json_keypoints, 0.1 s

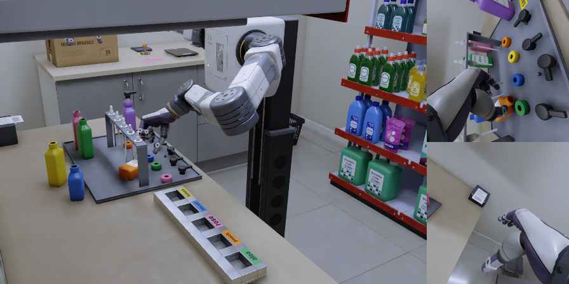R 492 -434 325, 0 0 -100, 100 0 0, 96, tips 15 -12 123, 21 106 124, 4 106 125, -13 107 122, -28 104 102. L 415 102 72, 46 28 -85, -52 85 0, 25, tips 15 -19 124, 15 -74 125, 6 -43 74, -10 -40 66, -21 -39 60. Base. Camera 792 1346 640, -40 -83 -39, -90 43 1
{"right": {"points": [491.8, -434.1, 444.9, 433.8, -434.1, 324.9, 549.8, -434.1, 324.8], "thumb": [15.0, -12.0, 123.1], "index": [21.1, 105.6, 124.2], "middle": [4.0, 106.3, 125.3], "ring": [-12.5, 106.7, 121.6], "little": [-28.1, 104.4, 102.2]}, "left": {"points": [360.7, 68.5, 173.7, 403.8, 121.0, 72.3, 427.1, 82.9, 72.3], "thumb": [14.9, -19.1, 124.4], "index": [15.0, -74.3, 125.3], "middle": [6.1, -43.4, 74.3], "ring": [-9.9, -40.2, 66.4], "little": [-20.8, -39.3, 59.7]}, "base": [0.0, 0.0, 0.000]}

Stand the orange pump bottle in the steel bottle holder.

{"right": {"points": [491.8, -434.2, 444.8, 433.7, -434.2, 324.8, 549.7, -434.2, 324.7], "thumb": [14.9, -12.0, 123.1]}, "left": {"points": [357.1, 68.3, 161.5, 407.7, 125.0, 66.0, 431.0, 86.8, 66.2], "thumb": [14.4, -19.2, 124.4], "index": [15.5, -74.1, 125.7], "middle": [6.0, -43.5, 75.0], "ring": [-9.8, -40.3, 66.8], "little": [-20.4, -39.3, 59.7]}, "base": [0.0, 0.1, 0.000]}
